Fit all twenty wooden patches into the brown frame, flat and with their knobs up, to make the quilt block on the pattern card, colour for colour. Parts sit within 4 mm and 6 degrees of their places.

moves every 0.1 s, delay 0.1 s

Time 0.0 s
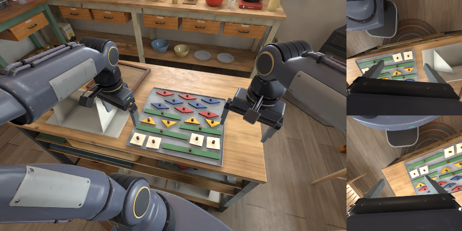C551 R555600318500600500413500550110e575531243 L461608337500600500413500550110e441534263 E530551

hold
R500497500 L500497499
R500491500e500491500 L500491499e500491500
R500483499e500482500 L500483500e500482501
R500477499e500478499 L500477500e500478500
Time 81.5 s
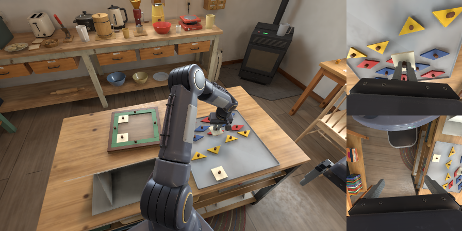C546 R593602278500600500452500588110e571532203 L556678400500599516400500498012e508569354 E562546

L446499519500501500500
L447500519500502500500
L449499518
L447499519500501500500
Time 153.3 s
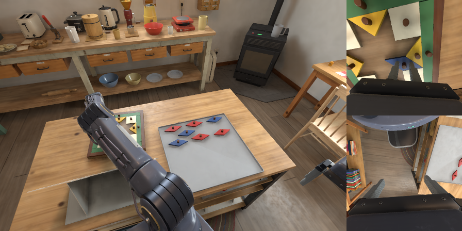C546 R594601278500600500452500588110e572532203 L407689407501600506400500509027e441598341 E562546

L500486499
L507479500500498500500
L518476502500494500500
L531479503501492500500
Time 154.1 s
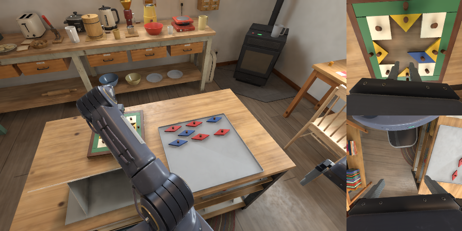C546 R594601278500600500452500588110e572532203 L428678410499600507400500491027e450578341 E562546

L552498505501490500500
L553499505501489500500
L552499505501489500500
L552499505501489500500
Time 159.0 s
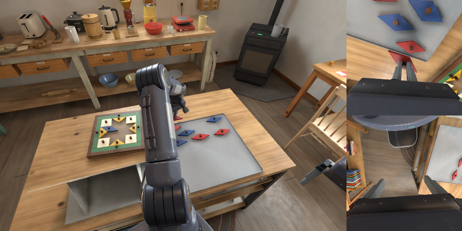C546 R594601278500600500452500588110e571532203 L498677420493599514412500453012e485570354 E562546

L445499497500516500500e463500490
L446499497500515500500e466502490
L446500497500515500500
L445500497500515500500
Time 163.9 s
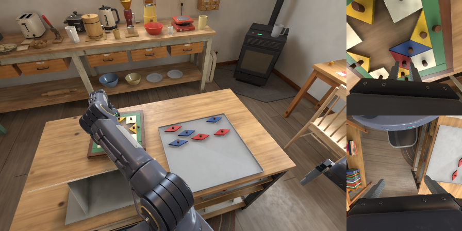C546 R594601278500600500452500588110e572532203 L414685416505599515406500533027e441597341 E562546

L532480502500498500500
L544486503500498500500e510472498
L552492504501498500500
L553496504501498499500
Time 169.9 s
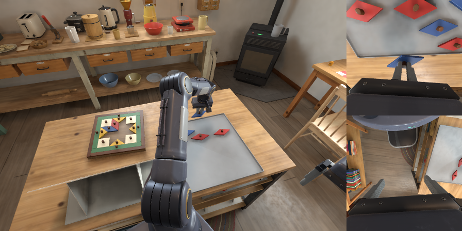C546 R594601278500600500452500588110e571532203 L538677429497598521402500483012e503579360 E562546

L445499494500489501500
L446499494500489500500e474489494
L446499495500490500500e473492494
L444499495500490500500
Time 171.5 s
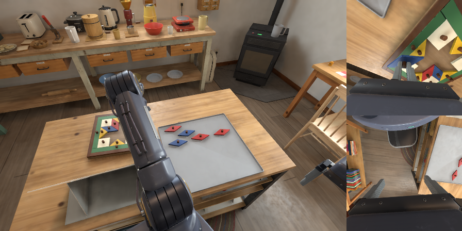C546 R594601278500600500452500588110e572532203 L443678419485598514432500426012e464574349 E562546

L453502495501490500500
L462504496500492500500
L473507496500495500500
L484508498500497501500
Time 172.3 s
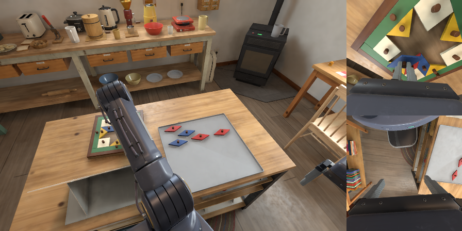C546 R594601278500600500452500588110e572532203 L424681417482598512443500418012e458582349 E562546

L500505499
L500510500
L500510500
L500507499
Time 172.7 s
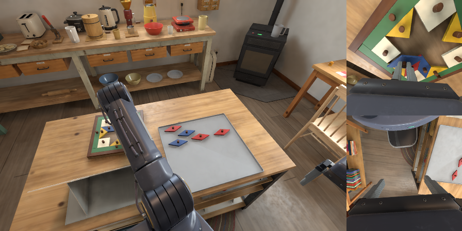C546 R594601278500600500452500588110e572532203 L424685418482598512443500418012e458584350 E562546

L500506499
L500505499
L500504500
L500504501
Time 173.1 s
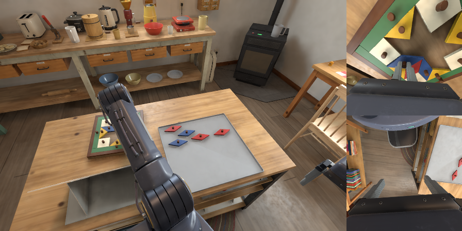C546 R594601278500600500452500588110e572532203 L424687418483598512443500418012e457586350 E562546

L499504501
L499503500
hold
hold
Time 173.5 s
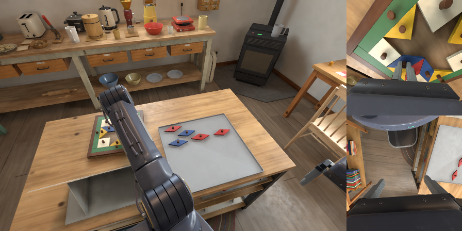C546 R594601278500600500452500588110e572532203 L424689418483598512443500418012e457587351 E562546

L500500499500500500515
hold
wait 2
L500499499
hold
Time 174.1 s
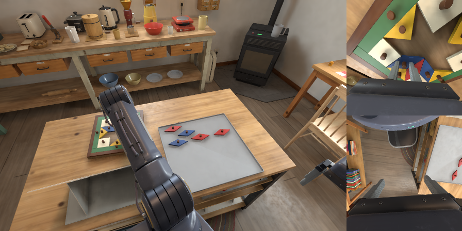C546 R594601278500600500452500588110e572532203 L424689418483598511443499418027e457587351 E562546

L500497499
L500490499
L502482499500501499500
L512478498500503498500
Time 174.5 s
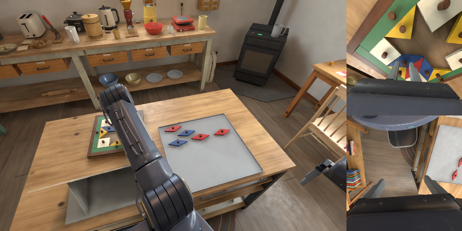C546 R594601278500600500452500588110e572532203 L424685418483598512443500418027e458585350 E562546

L524478497499505498500e505479493
L536483496498506498500
L544490495498507498500
L548495495498508497500
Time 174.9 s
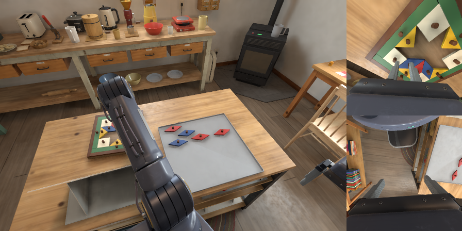C546 R594601278500600500452500588110e572532203 L439678417487599511436500423027e462575348 E562546

L548497495497508497500
L548499494497507497500
L548500494498507498500
L548500495498507498500
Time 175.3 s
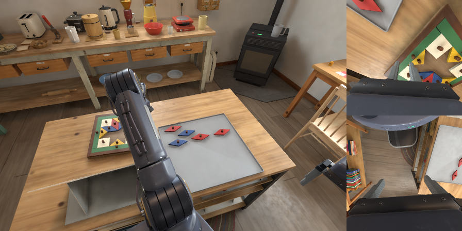C546 R594601278500600500452500588110e572532203 L460678415492599509427500431027e469570349 E562546

L549499495497508497500e512497503
L549499494497508497500e511498503
L547500494497507498500
L548502495497508498500
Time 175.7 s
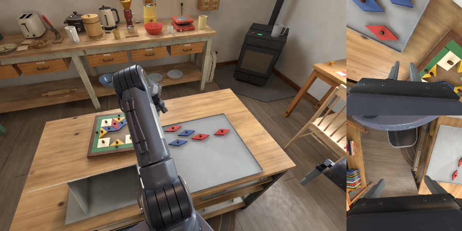C546 R594601278500600500452500588110e572532203 L482677413496600505420500440027e475569351 E562546

L546506494497508498500
L541510495497507498500
L534514496498506498500
L522516497499504498500
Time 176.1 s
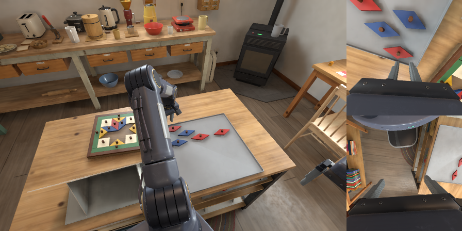C546 R594601278500600500452500588110e571532203 L500682412499600501414500449027e482572355 E562546

L510516497499503499500
L503510499
hold
hold
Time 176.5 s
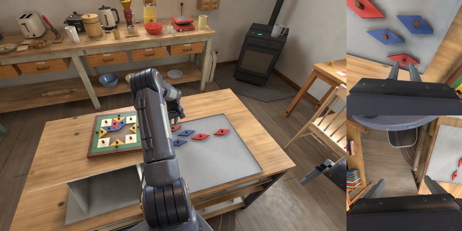C546 R594601278500600500452500588110e571532203 L503687411500600500412500452027e483575357 E562546

L500499499
L500501499
L500507499
L500513500
L499514500e497512505
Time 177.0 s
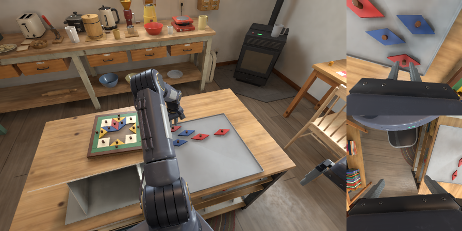C546 R594601278500600500452500588110e571532203 L503690411500600500412500452027e483577358 E562546

L499512499
L499506499
hold
hold
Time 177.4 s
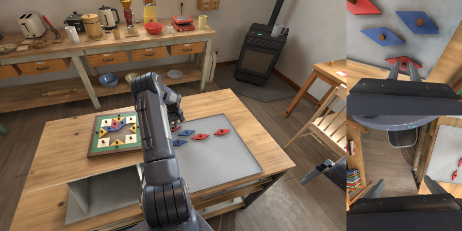C546 R594601278500600500452500588110e571532203 L503693411500600500412500452027e483580359 E562546

L500500499500501500481
hold
hold
L499499499
hold
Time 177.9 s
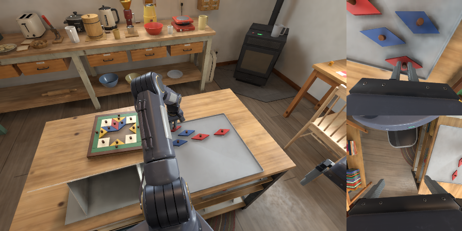C546 R594601278500600500452500588110e571532203 L503693411500600500412500452012e483580359 E562546

hold
L500497499
L500488499
L498478499
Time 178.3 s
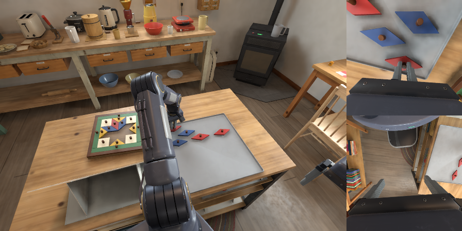C546 R594601278500600500452500588110e571532203 L503691411500600500412500452012e483578358 E562546

L490471499500498500500
L480469499500497499500
L467476499500497499500
L456485500499496500500
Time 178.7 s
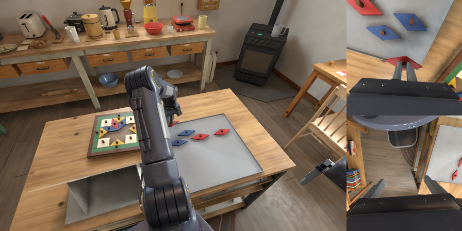C546 R594601278500600500452500588110e571532203 L495679411500600501414501449012e478571353 E562546

L449492500499496500500
L450497500500496500500
L449498500501496500500e478503493
L450499499500496500500e477506494
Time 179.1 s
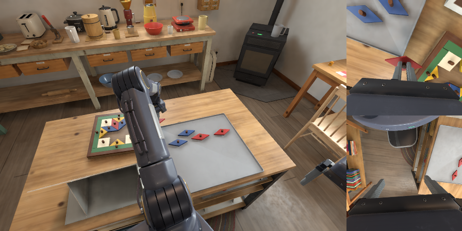C546 R594601278500600500452500588110e571532203 L473677411500600500417500444012e470571349 E562546

L449499499500496501500e479508495
L449500499500496501500
L449501499500496500500
L451501500501497500500
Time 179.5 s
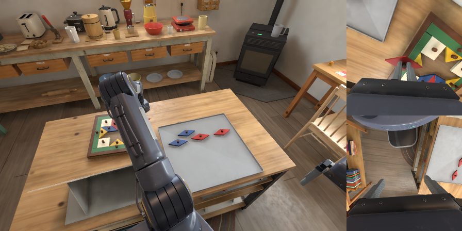C546 R594601278500600500452500588110e572532203 L451678411500600500421500439012e461575347 E562546

L457503499501497500500
L462504499500497500500
L474507499500498500500
L485509500500498501500
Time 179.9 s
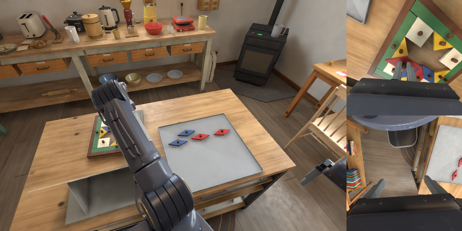C546 R594601278500600500452500588110e572532203 L434680411500600500423500436012e455581347 E562546

L493506499500499501500
L498501499
hold
hold
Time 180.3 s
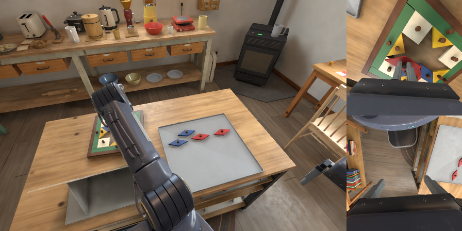C546 R594601278500600500452500588110e572532203 L433682411500600500424500435012e454583347 E562546

L501505499
L501510498
L500510498
L500507499
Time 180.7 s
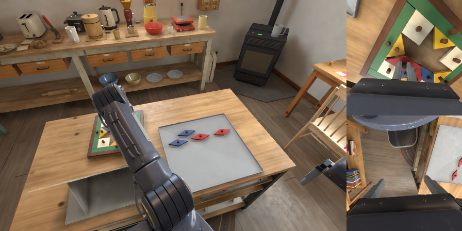C546 R594601278500600500452500588110e572532203 L433685411500600500424500435012e454585348 E562546

L500505500
L500505500
L501505500
L501504500
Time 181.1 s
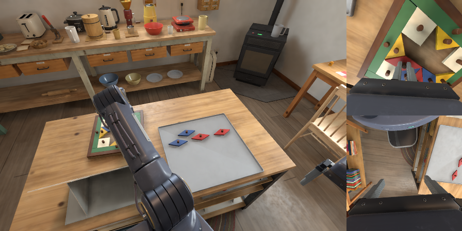C546 R594601278500600500452500588110e572532203 L433688411500600500424500435012e454587349 E562546

L501503500
L500503500
hold
hold
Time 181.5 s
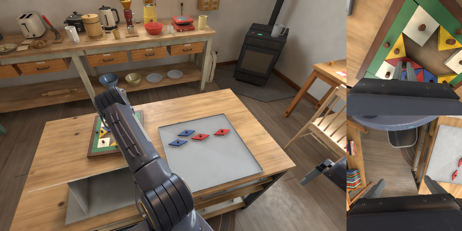C546 R594601278500600500452500588110e572532203 L434689412500600500424500435012e454588349 E562546

L500499499500500500515
hold
hold
hold
hold
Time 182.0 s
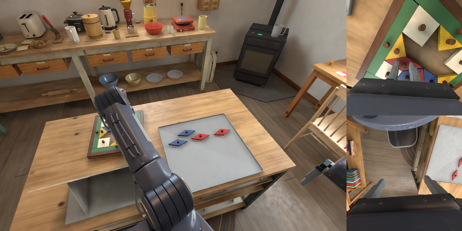C546 R594601278500600500452500588110e572532203 L434689411500600500424500435027e454588349 E562546

hold
L500498499
L500491499
L502483499
L512477498500501500500
L524477496500502499500
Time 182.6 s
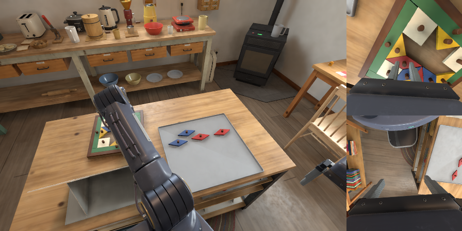C546 R594601278500600500452500588110e572532203 L435684411500600500424499436027e456583348 E562546

L536483495500503499500e511477495
L544489495500503500500e514479497
L547494495500503500500
L549497495500504500500
